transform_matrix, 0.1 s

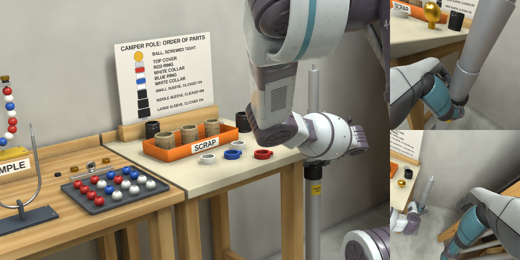R 539 -364 1167, 0 0 -100, 100 0 0, 119, tips 21 -14 152, 30 130 154, 6 130 155. L 790 -176 701, 67 -24 -71, -33 -95 1, 39, tips 22 -17 153, 22 -97 154, 9 -56 78. Camera -815 522 1367, 95 -15 -29, -18 -98 -7
right matrix: -0.001 1.000 -0.001 0.539 1.000 0.001 -0.001 -0.364 -0.001 -0.001 -1.000 1.167; gripper: 0.119; thumb: 0.021 -0.014 0.152; index: 0.030 0.130 0.154; middle: 0.006 0.130 0.155
left matrix: 0.669 -0.326 0.668 0.790 -0.225 -0.945 -0.236 -0.176 0.709 0.007 -0.705 0.701; gripper: 0.039; thumb: 0.022 -0.017 0.153; index: 0.022 -0.097 0.154; middle: 0.009 -0.056 0.078

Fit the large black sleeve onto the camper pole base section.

right matrix: 0.000 1.000 -0.002 0.540 1.000 0.000 0.000 -0.364 0.000 -0.002 -1.000 1.166
left matrix: 0.672 -0.326 0.665 0.791 -0.225 -0.945 -0.235 -0.175 0.705 0.008 -0.709 0.686; gripper: 0.023; thumb: 0.024 -0.050 0.146; index: 0.026 -0.065 0.148
